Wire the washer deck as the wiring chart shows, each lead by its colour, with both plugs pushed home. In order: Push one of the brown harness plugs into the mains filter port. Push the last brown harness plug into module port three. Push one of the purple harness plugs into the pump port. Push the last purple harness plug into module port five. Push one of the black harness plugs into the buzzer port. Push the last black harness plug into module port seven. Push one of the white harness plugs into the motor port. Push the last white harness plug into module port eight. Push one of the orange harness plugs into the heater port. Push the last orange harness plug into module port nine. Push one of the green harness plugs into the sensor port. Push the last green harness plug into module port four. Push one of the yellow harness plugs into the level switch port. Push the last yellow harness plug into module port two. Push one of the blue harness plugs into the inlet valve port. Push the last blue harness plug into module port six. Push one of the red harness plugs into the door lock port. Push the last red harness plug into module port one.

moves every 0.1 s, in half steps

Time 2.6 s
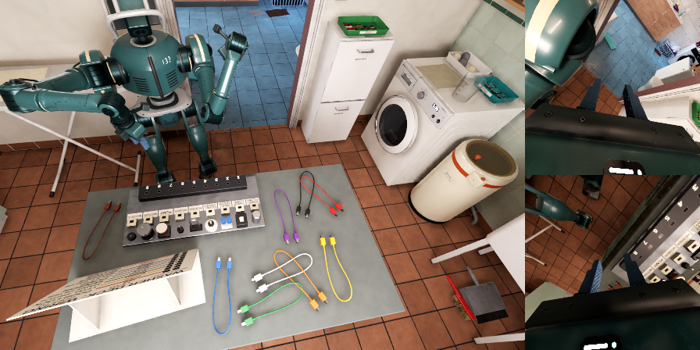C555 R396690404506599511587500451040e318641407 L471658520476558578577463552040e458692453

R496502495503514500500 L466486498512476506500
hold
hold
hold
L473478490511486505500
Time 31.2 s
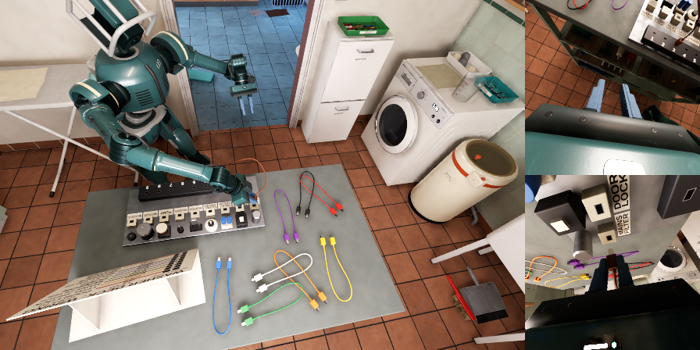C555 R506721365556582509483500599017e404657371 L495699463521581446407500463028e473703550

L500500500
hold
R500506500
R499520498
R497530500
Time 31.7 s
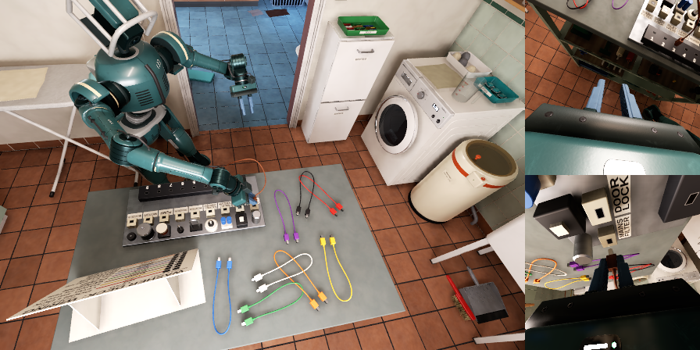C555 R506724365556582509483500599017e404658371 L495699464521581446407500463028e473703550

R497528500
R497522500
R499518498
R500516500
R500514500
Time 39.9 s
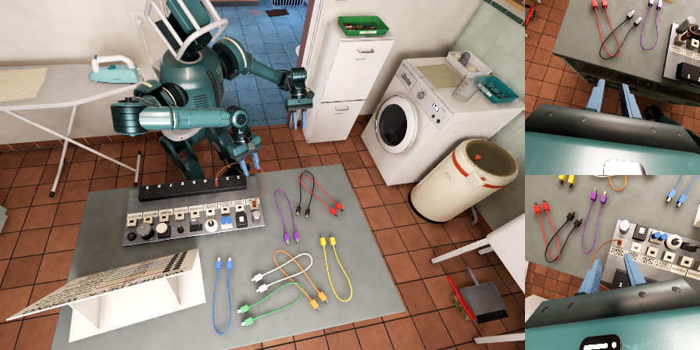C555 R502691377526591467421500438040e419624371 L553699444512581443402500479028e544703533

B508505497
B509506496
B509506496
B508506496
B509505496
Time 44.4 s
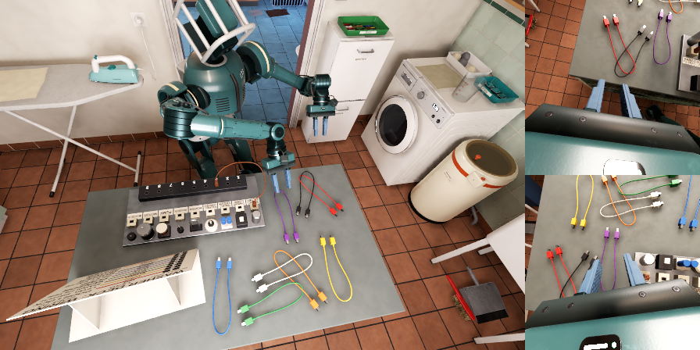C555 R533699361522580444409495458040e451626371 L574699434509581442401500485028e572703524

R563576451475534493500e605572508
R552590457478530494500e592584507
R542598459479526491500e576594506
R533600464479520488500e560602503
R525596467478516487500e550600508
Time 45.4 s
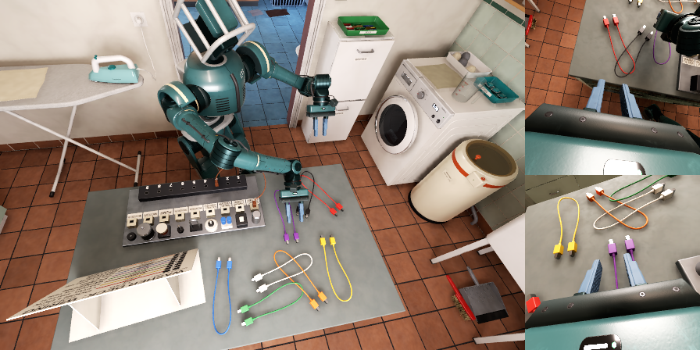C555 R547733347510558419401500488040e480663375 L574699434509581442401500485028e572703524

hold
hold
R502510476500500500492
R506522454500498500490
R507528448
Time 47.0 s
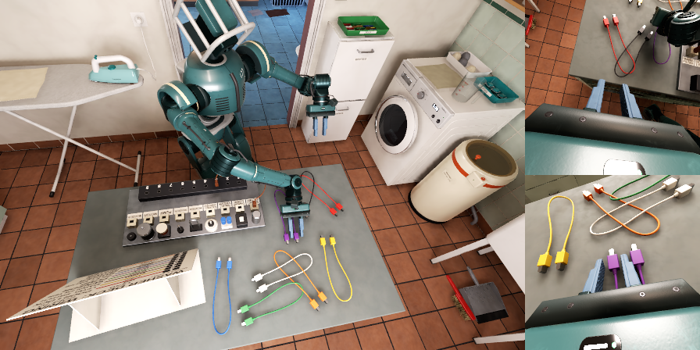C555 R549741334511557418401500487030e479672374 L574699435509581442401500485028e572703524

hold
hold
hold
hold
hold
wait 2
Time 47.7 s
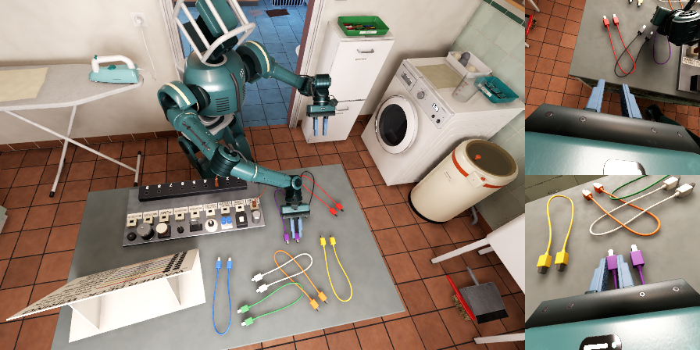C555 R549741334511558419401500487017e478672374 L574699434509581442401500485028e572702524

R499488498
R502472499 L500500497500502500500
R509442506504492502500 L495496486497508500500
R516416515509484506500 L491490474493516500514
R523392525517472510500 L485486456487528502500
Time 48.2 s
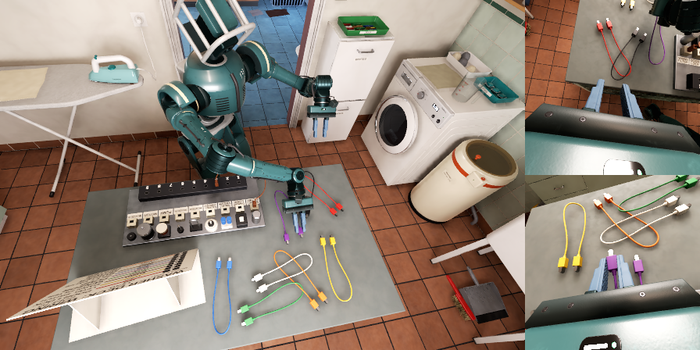C555 R550730335514560422402499481017e476664371 L573698431505580440400500491030e572703522

R528380534523462515500 L480484443482540503500
R525374541525456517500 L479488438482546503500
R519372546523452515500e457428492 L482496441481550504500
R514370549522446513500e454434494 L483508446482552506500
R511370552519442513500 L482518449483552507500
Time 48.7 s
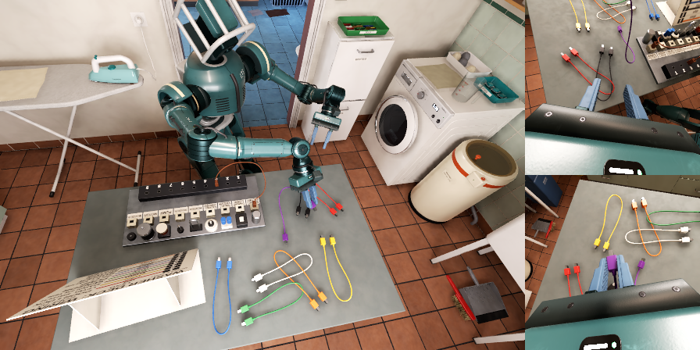C555 R556693348535579450422494437017e464645368 L568697415470568433408497538042e570705512

R509370553516440508500 L479528444482552509500
R510372557511438502500 L479538441478550511500
R512378563508436497500 L477542442478544511500
R514390569504434495500 L478542449480536510500
R511416586502432496500 L485530466488522507500
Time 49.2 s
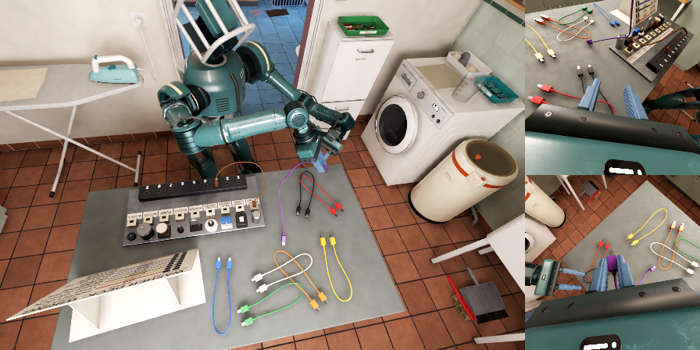C555 R559661366554582483471499404017e457636368 L562707400438551440431499572042e565708496

R508442603502432499500 L493514483495510504500
R507458611502434499500 L498504494
R505466608502440499500
R504474579500456500500 L499508498
R501482546500472500500 L495514496
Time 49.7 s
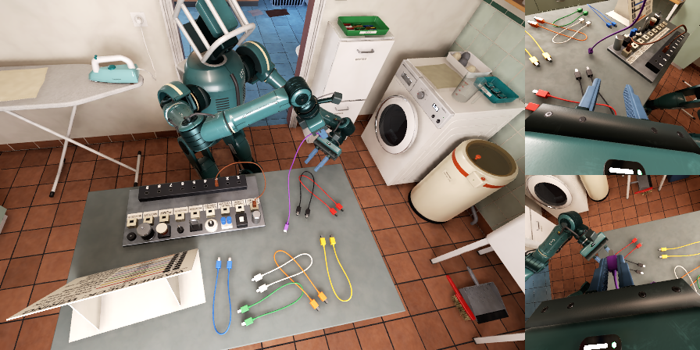C555 R560651391556582512522500402017e462635371 L561709399436550441432500574042e564708493

R500486520 L494520495
R499490506 L492522493
R501492502500500500500 L491524492
R500494500 L491524492
R500492500 L492524493e488514494
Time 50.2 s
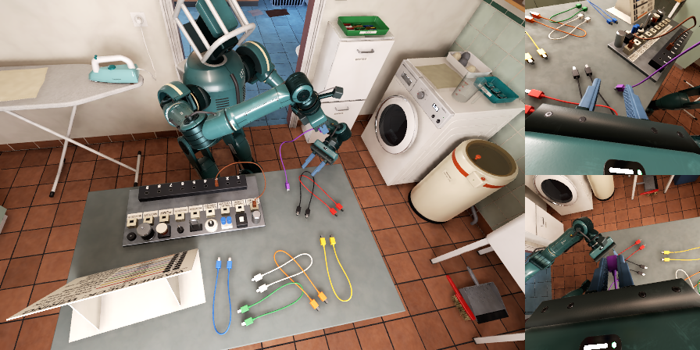C555 R560649393555582514525500403017e463635372 L559714397436550441432500574042e562710493

R499492498 L492524493
R500492500 L491522492
R502492499 L492522493
R500490500 L492522493
R500490500 L492520493
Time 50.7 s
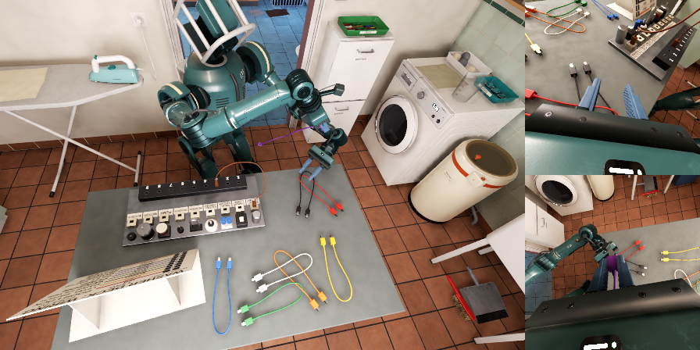C555 R560646393556582514525500403017e463634373 L557721395436550441432500573042e560713492

R500488500 L494516495
R500486500 L494514495
R500486500 L495514496
R500486500 L495514496
R500488500 L498510497
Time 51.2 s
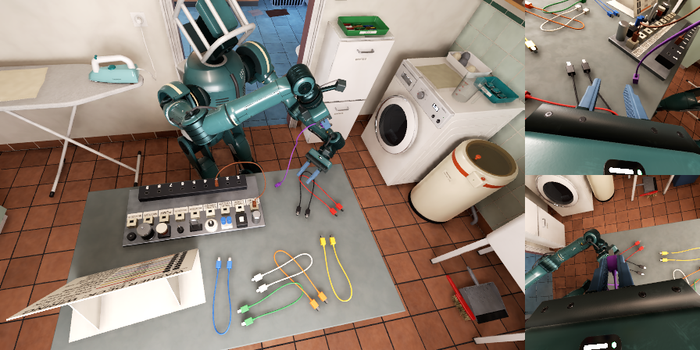C555 R560642393556582514525500403017e464632374 L556725393436550441432500573042e558714492

R500492500 L498506497
hold
L500502500
hold
hold
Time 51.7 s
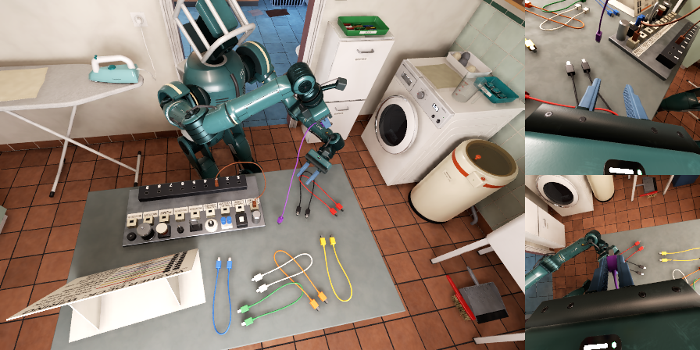C555 R560642393556582514525500403017e464632374 L555725393436550441432500573042e558715491

hold
hold
hold
hold
hold
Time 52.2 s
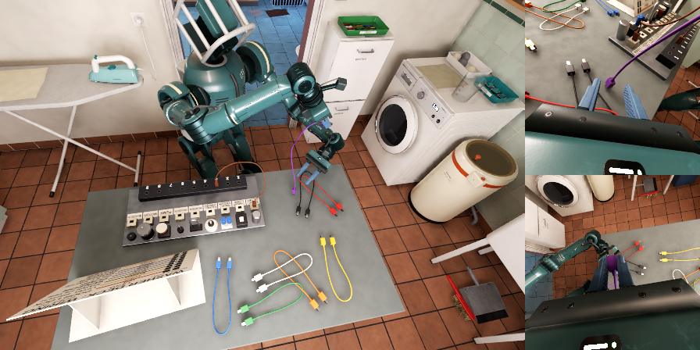C555 R560642392556582514525500403017e464632374 L555725393436550441432500573042e558715491

hold
hold
hold
hold
hold
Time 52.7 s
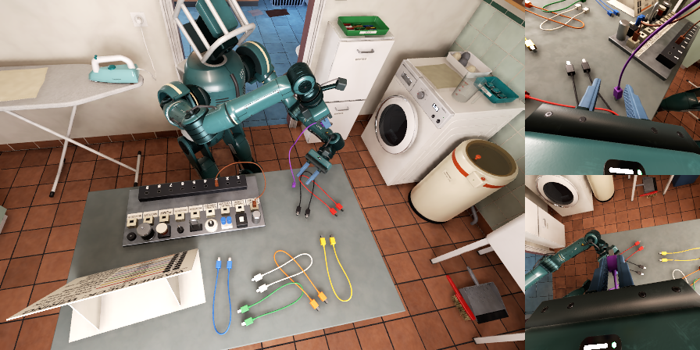C555 R560642392556582514525500403017e464632374 L555725393436550441432500573042e558715491

hold
hold
hold
hold
hold
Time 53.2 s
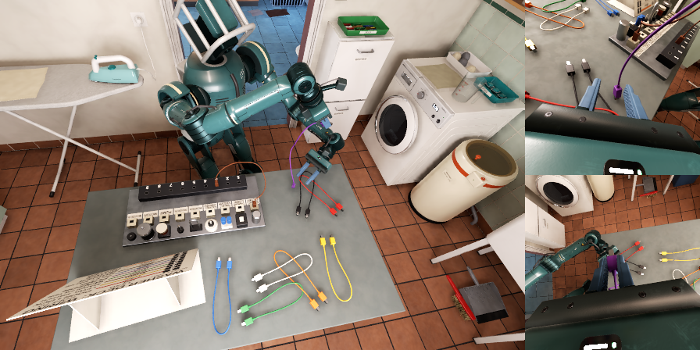C555 R560642392556582514525500403017e464632374 L555725393436550441432500573042e558715491

hold
hold
hold
hold
R505498504 L502500509500496500500
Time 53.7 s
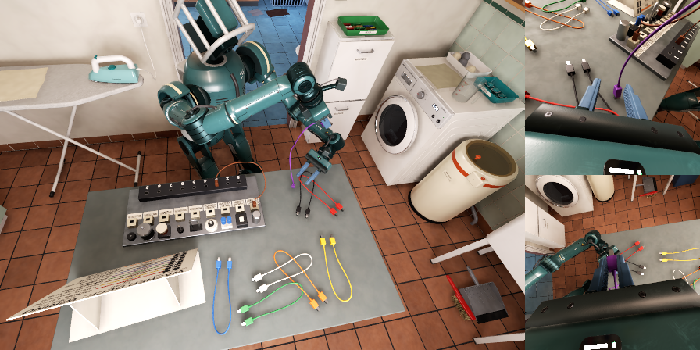C555 R560642392556582514525500403017e464632374 L555725393436550441432500573042e558715491

R510494507 L504502522500490500500
R518490514 L508504541500482500500
R524490519 L510504555499476498500
R528488522 L511506559500472500500
R527488520 L511504556500472500500
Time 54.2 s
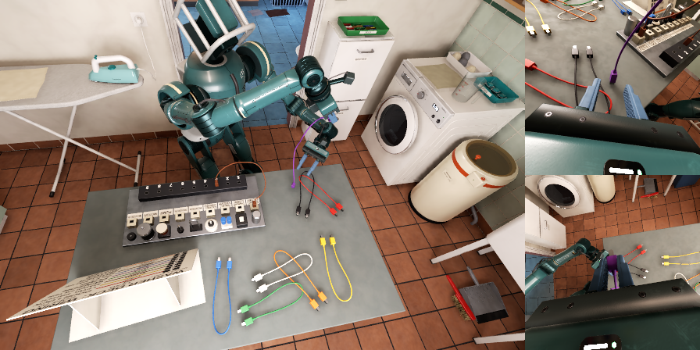C555 R566639397555582515525500403017e470630379 L558727406450550430418500558042e558722508

R519490516 L508504544500480500500
R513494511 L505502531500486500500
L503502515e490510517
Le494506502
hold
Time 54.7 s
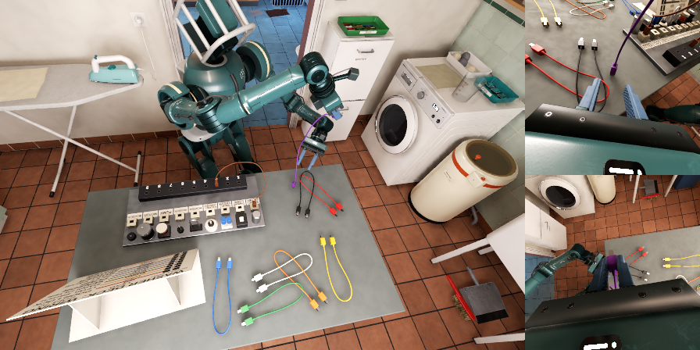C555 R568638399556582514525500403017e473629383 L559727411457550425414500550042e556725518

hold
L491504487
L483510473502500499500
L472516456502500496500
L468520446504500495500
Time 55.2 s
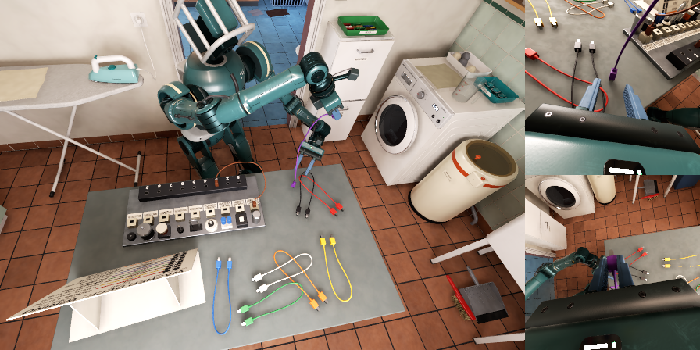C555 R568638399556582514525500403017e473629383 L555729404457552426414501551042e555725514

L471522450
L478522459502500499500
L482522469
L485522473
L487518479
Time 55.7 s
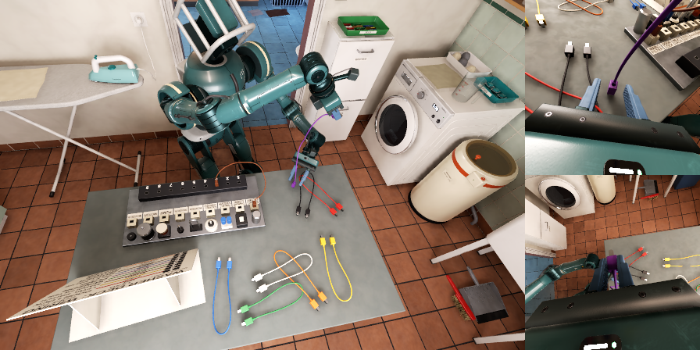C555 R568638399556582514525500403017e473629383 L549735395457553427414501551042e552726505

L492512486
hold
L499502498
hold
hold
L500500500500500500460
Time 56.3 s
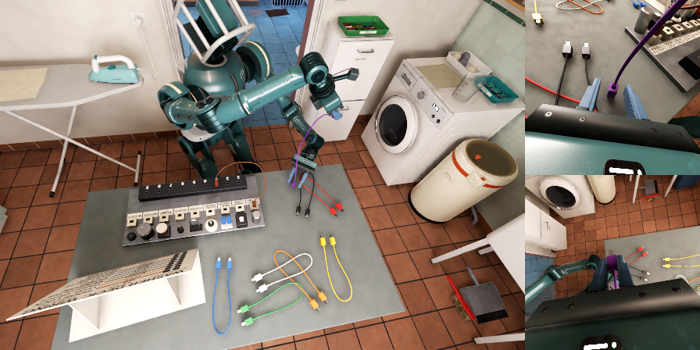C555 R568638399556582514525500403017e473629383 L548736393458553427414501551042e551727504

L500500500500500500460
L501500502500500500460
hold
L500500500
hold
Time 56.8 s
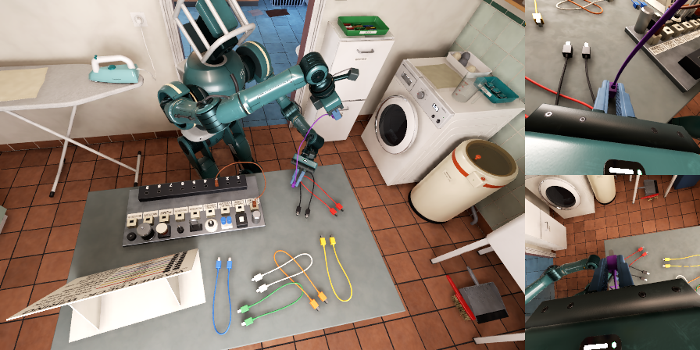C555 R568638399556582514525500403017e473629383 L548736393458553427414501551013e551727504

hold
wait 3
R502486499500506497500 L500486500
R502470496501512494500 L500468500
R501448492501522492500 L500446500
R503432488502530489500 L500428500e515482487
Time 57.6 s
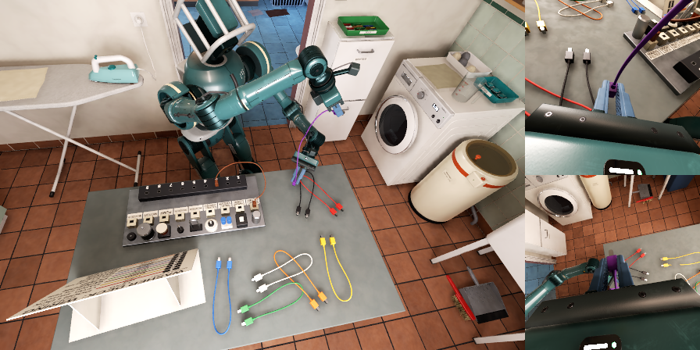C555 R569632397560580510516500401017e472626384 L548730393458553427414501551013e553725503

R503422488502534486500 L500418500
R502420486499536486500 L499414498
R501420484498536484500 L500416500
R502426486498532487500 L500422500
R502442489497526490500 L502440499
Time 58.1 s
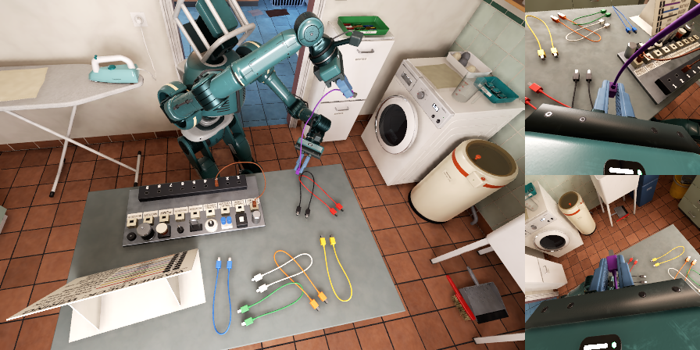C555 R569611394570571489484500401017e471616394 L548708394458554427414501551013e559717498

R502462493498518494500 L502460499
R501482494499508496500 L500480500
R500494497
hold
hold
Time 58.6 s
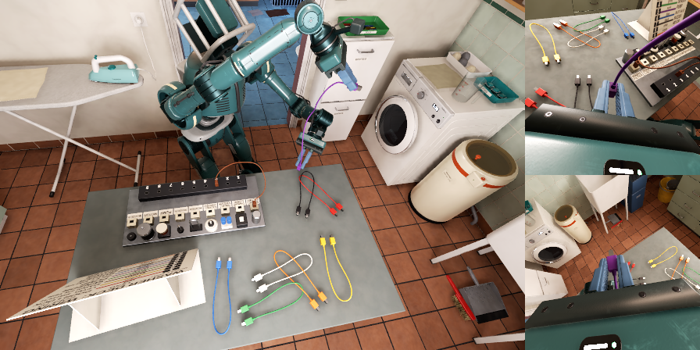C555 R569605392571568483476500403017e471614398 L548703393458553427414501551013e561714496

hold
hold
B500500498
B497499491
B493497478
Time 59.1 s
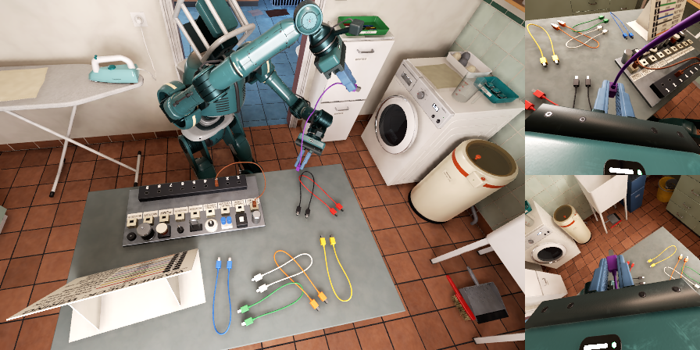C555 R567606391570569482475500403017e470614398 L546703392456553428415501552013e560714495

B489494463
B486492451
B483491441
L500500500500498500500 B480491433
L500498500 B478490428
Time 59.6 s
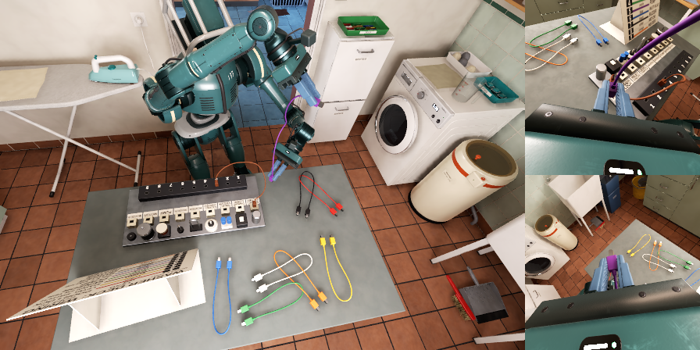C555 R536606373565569468455500411017e445614399 L515703378442553438427501568013e552714478

B478490426
B478490426
B479491430
L501500502 B481491437
B484492446
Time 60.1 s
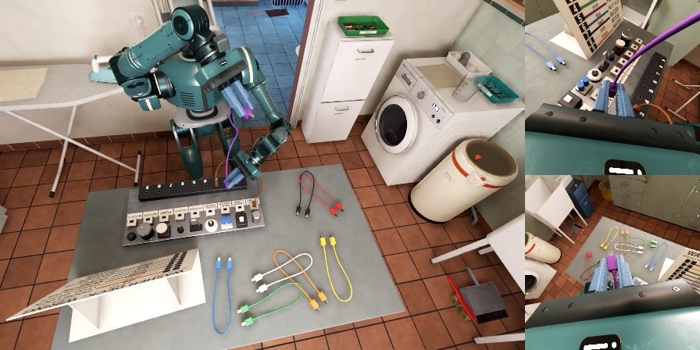C555 R496605361556568453435500424017e411614409 L478703371430553453445501584013e535714457

B488494457
B491496469
B495498484
hold
hold
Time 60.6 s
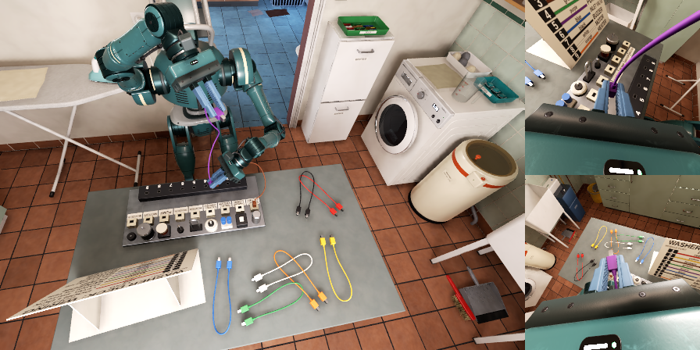C555 R479605359551568448428500430017e400614415 L462703370425553460454501589013e528714450

hold
hold
hold
hold
hold
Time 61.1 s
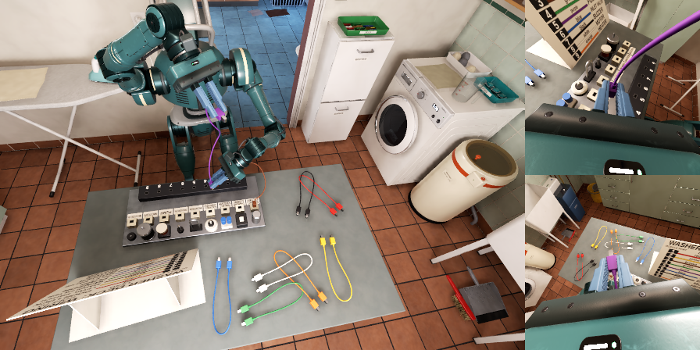C555 R480606359551569448428500430017e400614415 L462703370425553460454501589013e528714450

hold
hold
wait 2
R497500500 L498498501500498500500
R485500489500508503500 L484494505498492501500
R467500479499516506500 L465488513497482502500
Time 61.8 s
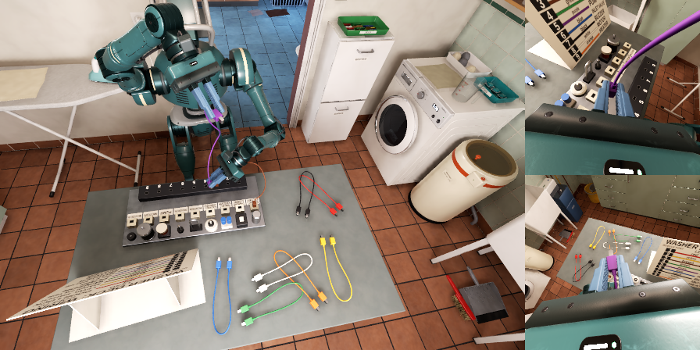C555 R477606357548569446426499433017e400614415 L460702371427553457450501587013e528715451

R448498469499526508500 L440478527498466504500
R435500466498538511500 L425468540500454503500
R447504482498544511500 L432466552506446498500e450510479
R468508504497544510500 L453470557512444493500e440496462
R484514522496544505500 L479482550517442493500e444484457
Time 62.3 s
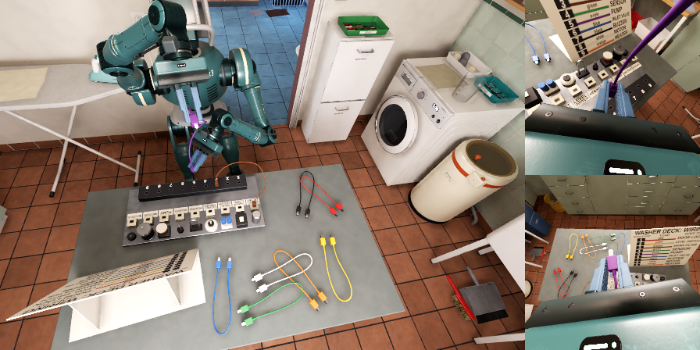C555 R465607353520571432407492464017e400611418 L445695384454557432417499556013e518718448

R486520532500542503500 L496496538518440494500e466462453
R469524525507542500500 L497512520510438497500e484448455
R447528512514542495500 L492524503500438500500e488444457
R426530494516540491500 L487532489493440500500e486432453
R417534484517536490500 L483536483486444498500e483406446
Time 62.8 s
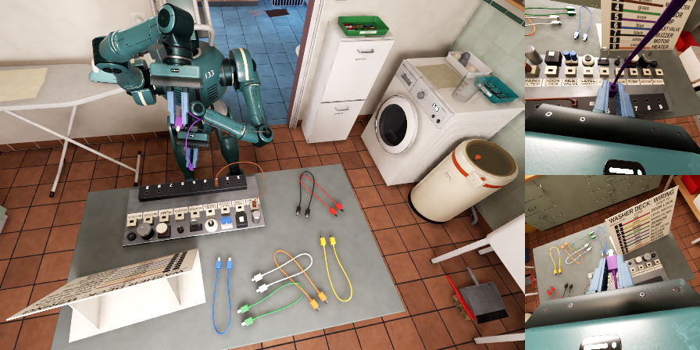C555 R455613357499575434400496498017e396610419 L443699386493560420400499508013e512705435

R429546485515526494500 L485548483486456498500e482412456
R450558489511518495500 L492562489489470498500e483442473
R476570495506510498500 L498574494e492470489
R493576500 L499576498498496501500e502484496
R501562502 L501562502e503488498
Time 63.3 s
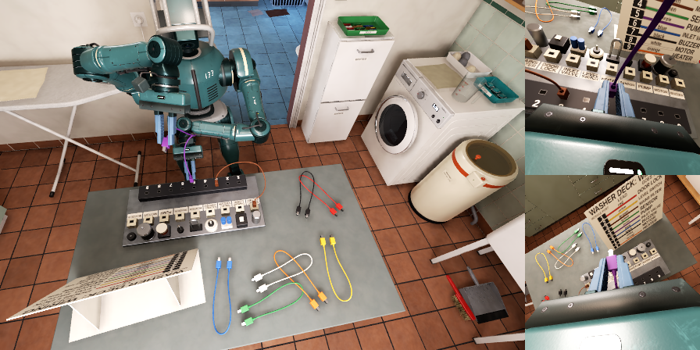C555 R443629355492581441401500512017e383614413 L441716384514553416401500484013e509690429

R500542500 L501542502e502484496
R500520500 L500522500e502486496
Le499496498
hold
R501500502
L501502502
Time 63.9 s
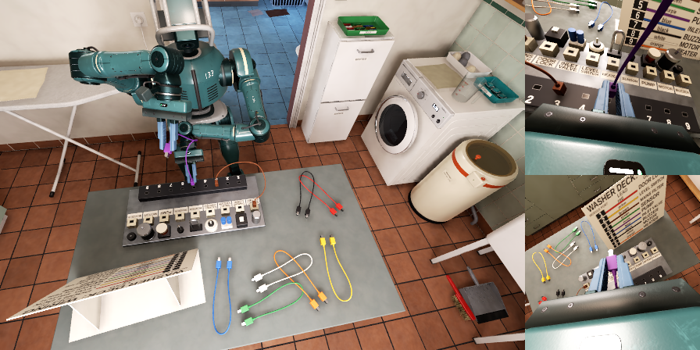C555 R443635354493581441401500512017e381615411 L441721384514553416401500484013e509688428

L500514503e496494498
L500526503e494484495
L500526503e494484495
L500520500e495488496
L500518500e495490496
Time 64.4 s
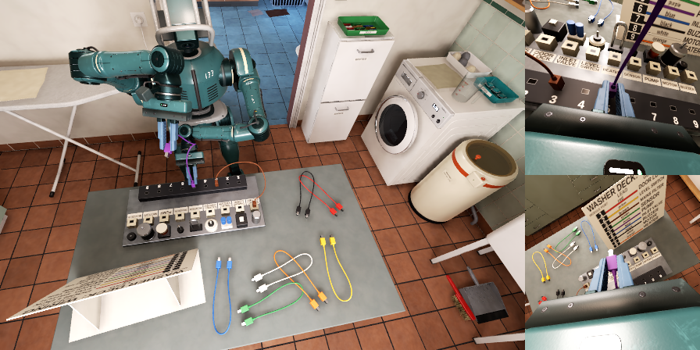C555 R443635355493581441401500512017e381615411 L441727384514553416401500484013e508685427

L500516500e493494498
Le499494498
hold
hold
L500512500
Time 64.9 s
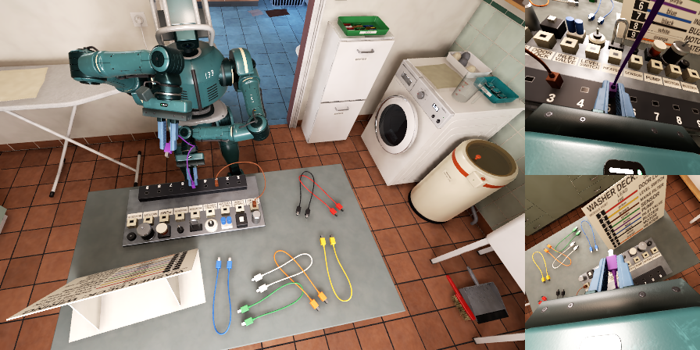C555 R443635355493581441401500512017e381615411 L441728384514553416401500484013e507684427

L500520500e493496498
L501524502e492488496
L500528500e493494498
L500522500e497500500
hold
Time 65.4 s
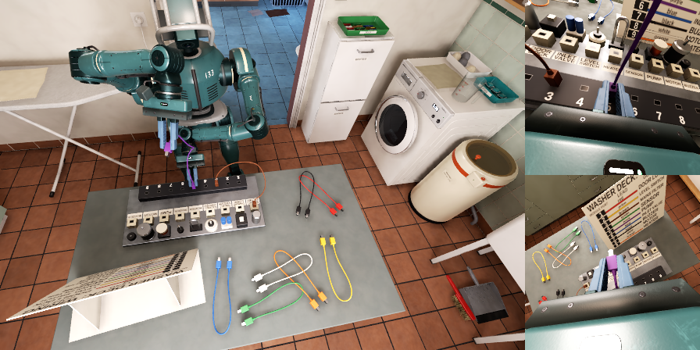C555 R443635355493581441401500512017e381615411 L441730384514551415401500483013e505681426

hold
hold
L500524500e497502500
L500526500e496494498
hold
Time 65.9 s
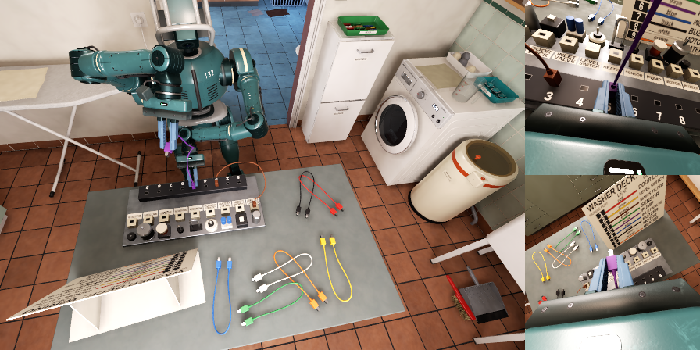C555 R443635355493581441401500512017e381615411 L441730384514550415401500483013e505680426

L501526502
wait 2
L501518502
L501512502e499488498
L501504502e495476496
L500498503e495474496
